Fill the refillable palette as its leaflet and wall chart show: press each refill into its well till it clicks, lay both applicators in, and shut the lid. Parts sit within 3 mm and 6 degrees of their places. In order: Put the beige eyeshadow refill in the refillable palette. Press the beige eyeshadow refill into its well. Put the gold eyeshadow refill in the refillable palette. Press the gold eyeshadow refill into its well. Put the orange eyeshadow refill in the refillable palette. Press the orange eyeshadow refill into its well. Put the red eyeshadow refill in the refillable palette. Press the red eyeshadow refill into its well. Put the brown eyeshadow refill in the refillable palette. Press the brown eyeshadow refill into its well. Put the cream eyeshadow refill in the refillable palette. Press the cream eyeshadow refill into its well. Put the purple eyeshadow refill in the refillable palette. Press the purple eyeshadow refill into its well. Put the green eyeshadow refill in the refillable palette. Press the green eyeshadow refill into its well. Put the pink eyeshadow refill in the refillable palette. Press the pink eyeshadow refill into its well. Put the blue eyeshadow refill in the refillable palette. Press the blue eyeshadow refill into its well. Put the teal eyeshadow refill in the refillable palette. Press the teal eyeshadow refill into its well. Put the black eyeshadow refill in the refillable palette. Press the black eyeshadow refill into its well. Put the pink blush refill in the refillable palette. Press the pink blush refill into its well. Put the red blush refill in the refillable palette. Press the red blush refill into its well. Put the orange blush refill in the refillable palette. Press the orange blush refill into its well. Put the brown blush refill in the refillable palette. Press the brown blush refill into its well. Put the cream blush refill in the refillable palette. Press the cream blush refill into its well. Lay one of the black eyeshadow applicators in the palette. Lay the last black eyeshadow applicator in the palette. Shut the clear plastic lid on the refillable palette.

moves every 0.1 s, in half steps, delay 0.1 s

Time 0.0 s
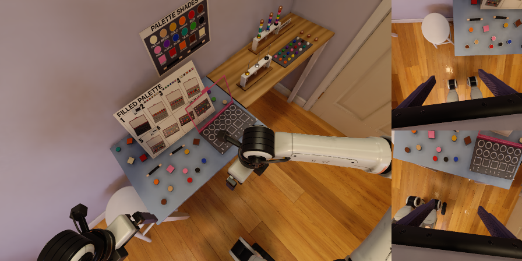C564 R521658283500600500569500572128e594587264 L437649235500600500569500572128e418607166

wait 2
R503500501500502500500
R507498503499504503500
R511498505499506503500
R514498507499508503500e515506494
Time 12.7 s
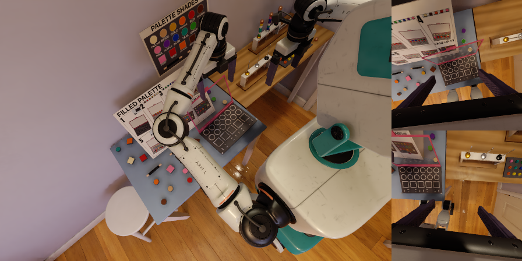C564 R566651378500600500581500558128e638608388 L502649364500600500581500558128e470607302

R503500501 B501499513
L503500501 B500500505
L501500502
hold
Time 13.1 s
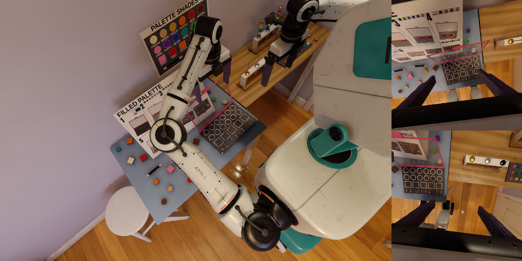C564 R563652378500600500579500561128e633608391 L499649362500600500579500561128e469607298

hold
L499502498500498500460
L489512483504492502460e479494476
L476524465507484507460e460488452
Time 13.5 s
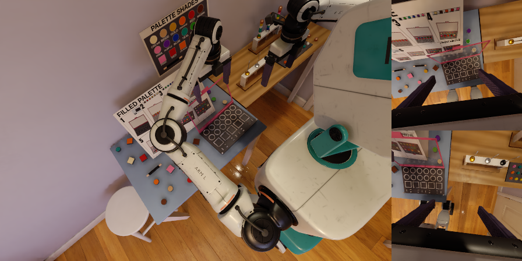C564 R563652378500600500579500561128e633608390 L498649362500600500578500562128e469607298

L462538441508474509460e446484428
L453548423507464507460e439494414
L444552415507458507464e441510410
L442552411506456508500e449518411
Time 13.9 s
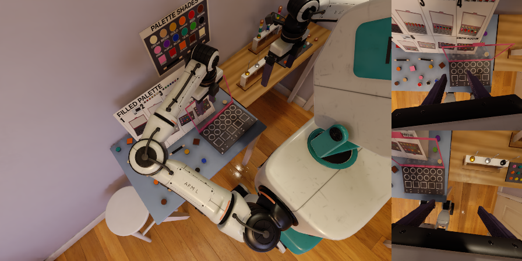C564 R563651378500600500579500561128e633608390 L489658348492600506562500578049e458604283

L444552410504456509500
L444552410504458509500
L442554409502458511500
L441554410501456509500
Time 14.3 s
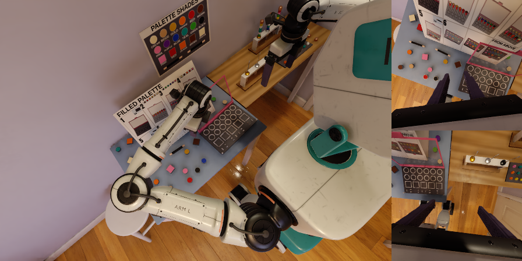C564 R563651378500600500579500561128e633608390 L477670328483598507534499594044e448609263

L441554410500456510500
L442552409498456511500e490524425
L442552409498456511500e495522421
L442554409498456511500
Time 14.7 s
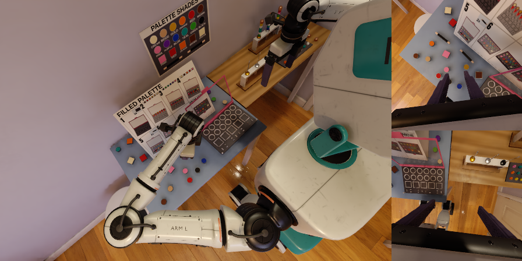C564 R563651378500600500579500561128e633608390 L464682308474597500500500600044e444616245

L442556409498456511500
L442554411498456511500
L445554416495460511500
L449554426494466509500
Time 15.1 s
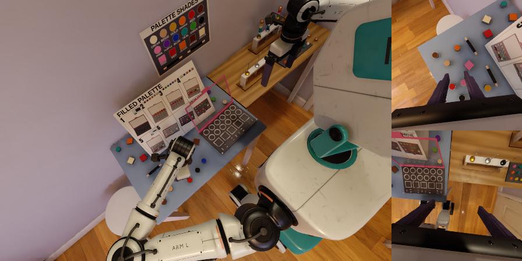C564 R563651378500600500579500561128e633608390 L451694288469594489467500595044e445623227

L461548447497476507500
L474536469498486504500
L488518486
hold
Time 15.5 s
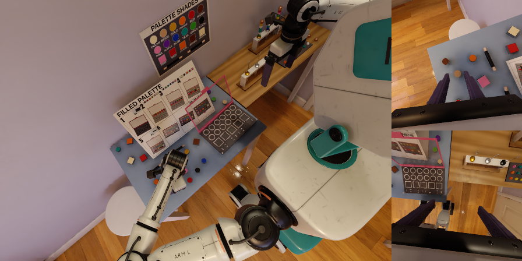C564 R563651378500600500579500561128e633608390 L444704278467593482453501588044e447628218

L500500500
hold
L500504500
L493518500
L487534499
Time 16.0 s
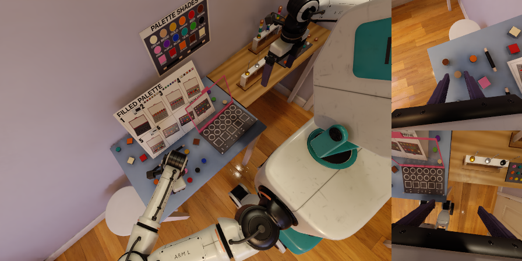C564 R563651378500600500579500561128e633608390 L444704277467593482453501588044e447628218

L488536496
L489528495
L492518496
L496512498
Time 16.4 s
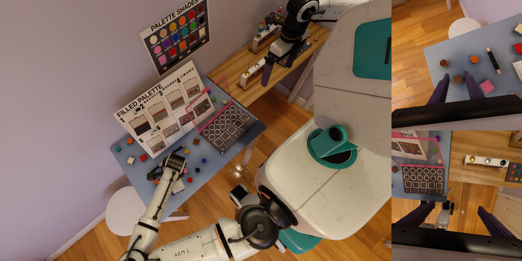C564 R563651378500600500579500561128e633608390 L441711277467593482453501588044e447630218

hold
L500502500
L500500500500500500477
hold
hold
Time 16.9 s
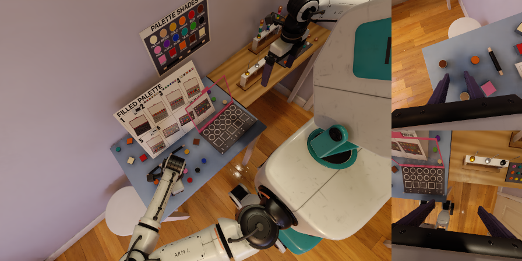C564 R563651378500600500579500561128e633608390 L441713276467593482453501588044e447630218

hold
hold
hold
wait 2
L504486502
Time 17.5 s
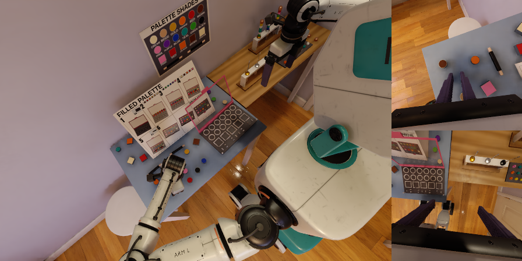C564 R563651378500600500579500561128e633608390 L441712276467593482453501588021e447630218

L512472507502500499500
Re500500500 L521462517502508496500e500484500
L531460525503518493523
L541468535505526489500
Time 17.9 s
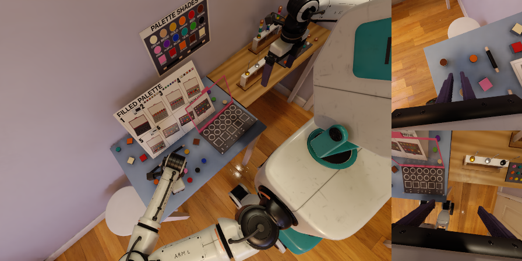C564 R563651378500600500579500561128e633608390 L443707278468593484455500589021e447628218

L545480537505530487500
L534496532504524488500
L519508521502516492500
L510508510
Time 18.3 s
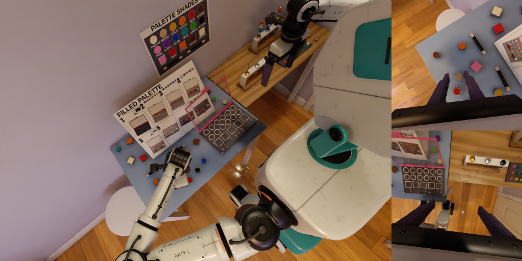C564 R563651378500600500579500561128e633608390 L451703286473596493473500596044e447627220

hold
L500500500500502500500
hold
hold
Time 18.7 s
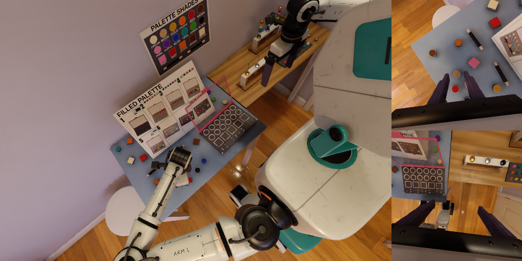C564 R563651378500600500579500561128e633608390 L453704287475597494477500597044e446627221

L496520498500498500500
L492540496
L491540497
L493530497
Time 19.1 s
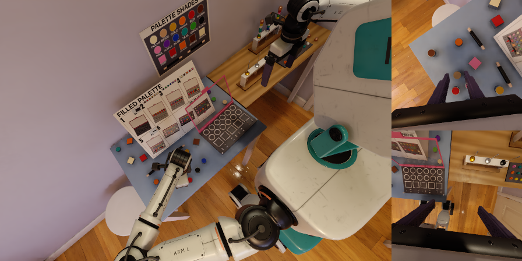C564 R563651378500600500579500561128e633608390 L452708287475597493477500597044e446628221

L494518499
L497512499
hold
hold
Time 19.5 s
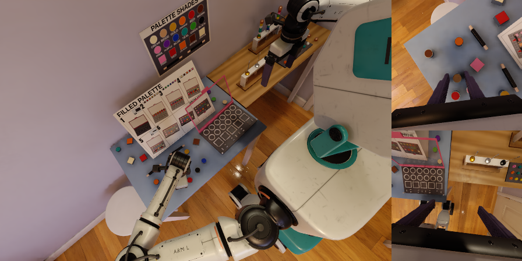C564 R563651378500600500579500561128e633608390 L451713286475597494477500597044e446630221

hold
L500500500500500500477
hold
hold
hold
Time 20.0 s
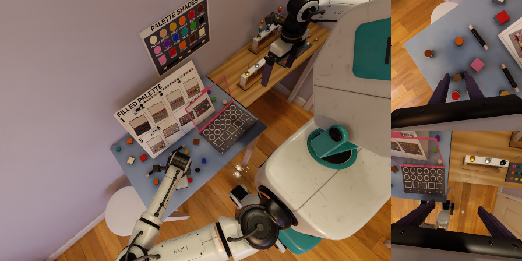C564 R563651378500600500579500561128e633608390 L451713286475597494477500597031e446630221

hold
hold
L500500500500500500495
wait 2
L503486501
L509472506500502500500
L525464529500512500500e493482529
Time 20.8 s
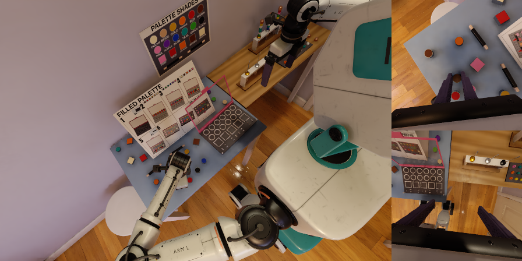C564 R563651378500600500579500561128e633608390 L451712286475597494477500597025e446629221

L541466557500524500500e485478563
L551474582500534500500
L559484598500542500500
L564492604500546500500
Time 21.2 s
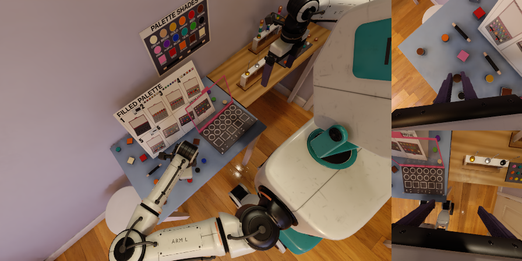C564 R563651378500600500579500561128e633608390 L459705298474596498493500600025e444626233

L563494607502548499500e504488609
L563494607501548497500e512486603
L563494607502548499500e520492600
L563496607502548499500e528496597
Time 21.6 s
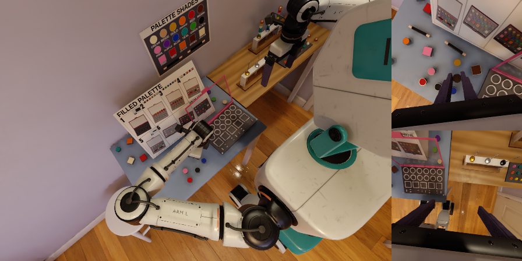C564 R563652378500600500579500561128e633608390 L472703321475597506528501596025e444623258

L562498605502548499500
L560502602502546499500
L554506594503542501500
L540514569503530501500
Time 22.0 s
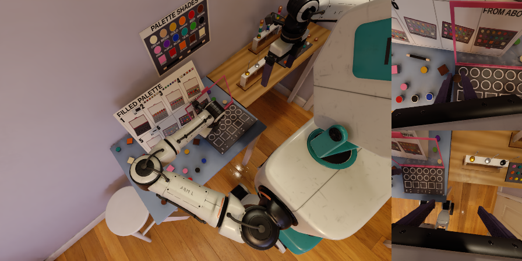C564 R563651378500600500579500561128e633608390 L486703344479597514560501580025e451623279

L525520544502520499500
L510514522502510499500
L502506506
hold
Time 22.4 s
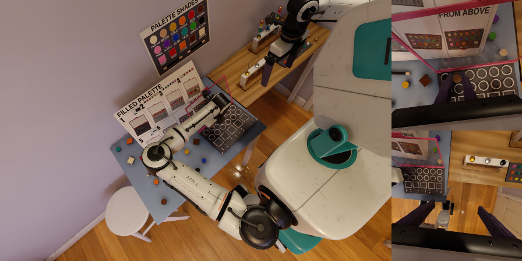C564 R563651378500600500579500561128e633608390 L493706355482597518573501568025e456626287

hold
hold
hold
L498510501
L498520501e502502503
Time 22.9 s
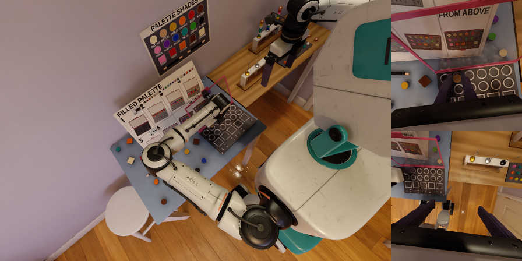C564 R563651378500600500579500561128e633608390 L492706355482597519573500568025e456626287

L500518500
L500510500
L500506500
L500504500500500500514
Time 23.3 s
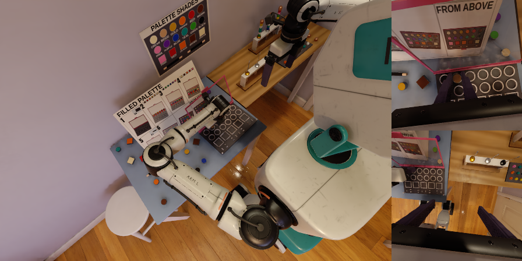C564 R563651378500600500579500561128e633608390 L492709355482597519573500569025e456627287

L500502500500500500505
hold
hold
hold
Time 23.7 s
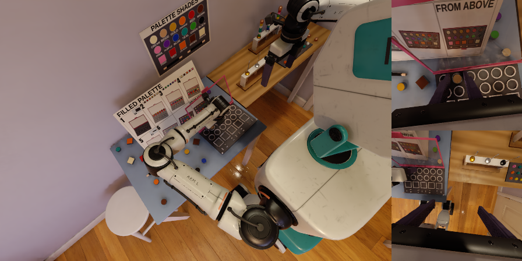C564 R563651378500600500579500561128e633608390 L492710355482597519573500569039e456627288

hold
L500498500
L500490500
L499484498
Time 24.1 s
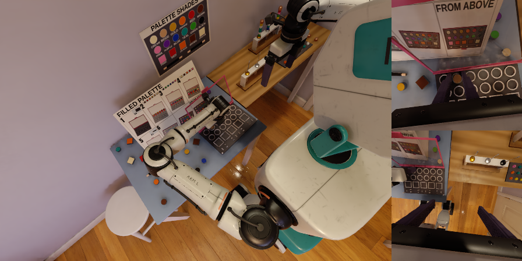C564 R563651378500600500579500561128e633608390 L492710355482597519573500569030e456627287

L489488491
L478494486
L478502486
L487508492
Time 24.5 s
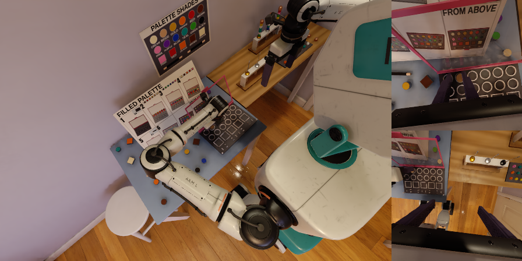C564 R563651378500600500579500561128e633608390 L490708353482597519573500569030e454626285

L495512496
L497512499
hold
L499506498
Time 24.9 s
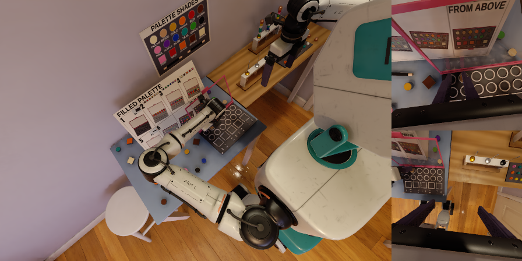C564 R563651378500600500579500561128e633608390 L488709352482597519573500569030e453627283

hold
hold
L499492498
L497476495497500499514
L478464474495500496500
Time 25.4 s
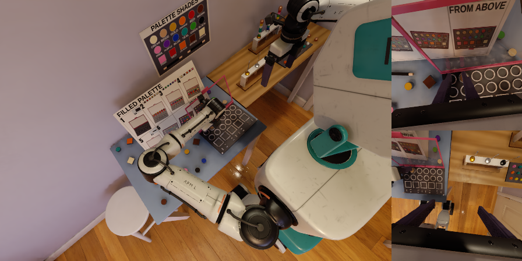C564 R563652378500600500579500561128e633608390 L488708352482597519573500569030e453627283

L456462446492500491500
L435474423487500487500e462480409
L423486415483500485500
L419496413483500485500
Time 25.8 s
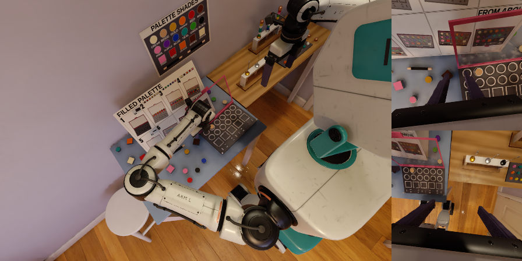C564 R563652378500600500579500561128e633608390 L477701339489599512573500568044e447623270

L424504416483500485500
L442514436488500489500
L463518460491500494500
L482514481
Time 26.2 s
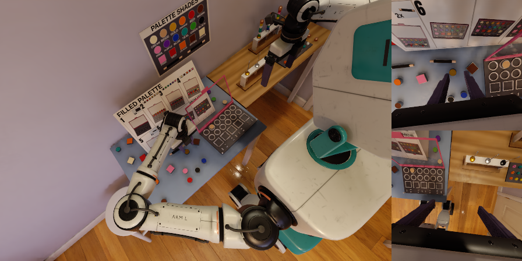C564 R563651378500600500579500561128e633608390 L463703323499600502573499568044e443625251

L494506495
hold
hold
L500518500
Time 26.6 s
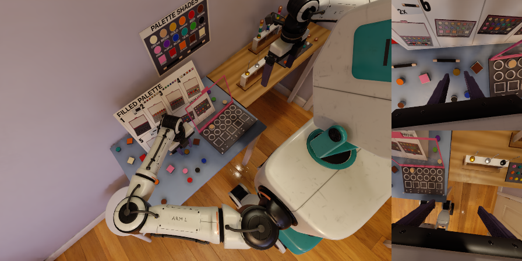C564 R563651378500600500579500561128e633608390 L461704322500600500573500568044e443626249

L498534501e499504503
L498536501
L498528501
L501522497
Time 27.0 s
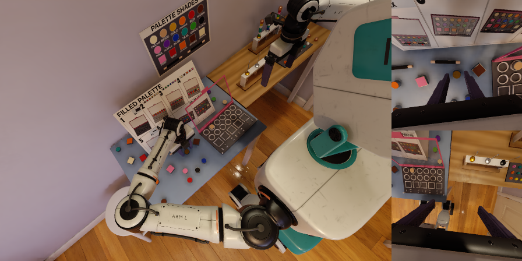C564 R563651378500600500579500561128e633608390 L461710322499600500573501568044e443627251

L502514499
hold
hold
L498500501500500500477
hold
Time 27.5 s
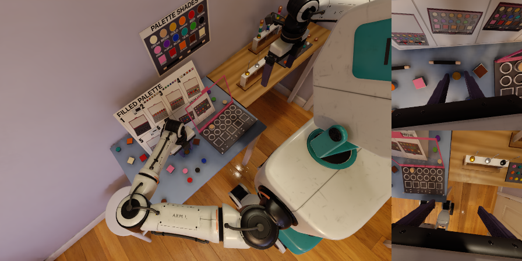C564 R563651378500600500579500561128e633608390 L461713322499600500573501568044e443628251

L500500500
hold
hold
hold
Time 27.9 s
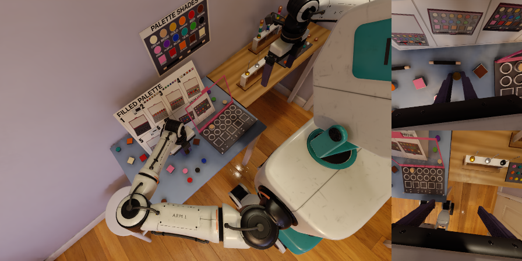C564 R563651378500600500579500561128e633608390 L461713322499600500573501568025e443628251

L500500500500500500495
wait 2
L500486500
L504470502
L520462518
L541466535
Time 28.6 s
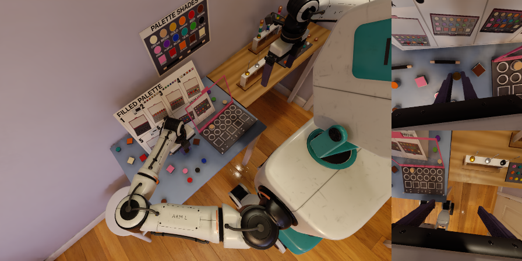C564 R563651378500600500579500561128e633608390 L462709322499600500573500568025e443627251

L562472555
L574480566e520486586
L578486572
L580490574502500499500
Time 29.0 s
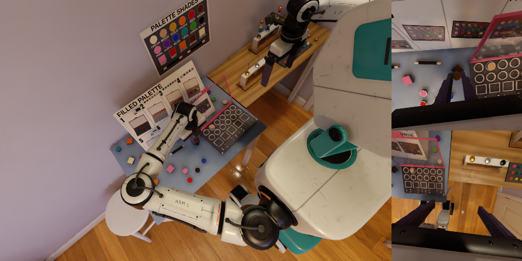C564 R563651378500600500579500561128e633608390 L475703335499600499573501568025e446624265

L580496574
L577500574
L570506571e549502578
L561514565e548504567
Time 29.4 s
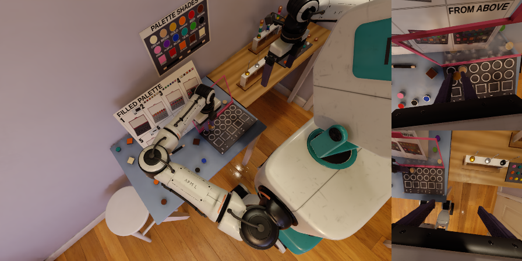C564 R563651378500600500579500561128e633608390 L493702351500600499573501568025e454625285

L543522548
L525524529
L510514515
hold
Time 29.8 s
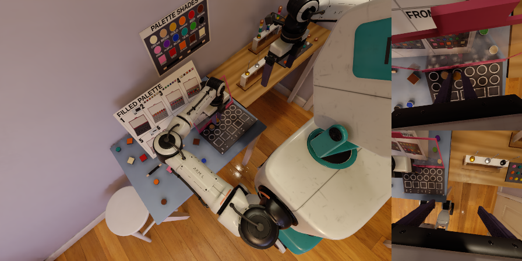C564 R563652378500600500579500561128e633608390 L501707360500600500573501568025e463627296

hold
hold
L499506498
L499512498
L499514498
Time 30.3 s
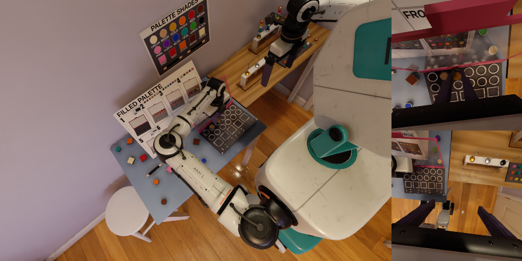C564 R563651378500600500579500561128e633608390 L501707361500600500573500568025e463628297

L500510500
L500506500
L500502500500500500514
L500500500500500500505
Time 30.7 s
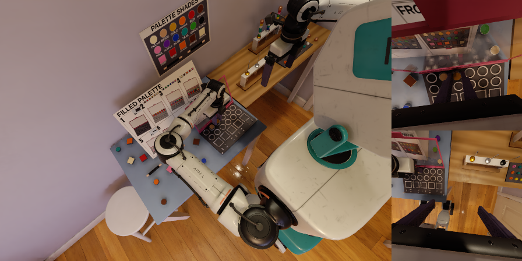C564 R563651378500600500579500561128e633608390 L501710360500600500573500568025e463629297

L500500500
hold
hold
L500496500
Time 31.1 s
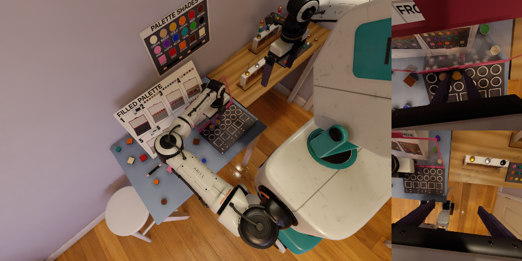C564 R563651378500600500579500561128e633608390 L501710360500600500573500568030e463629297

L501490502
L511490509
L521496517
L520504515
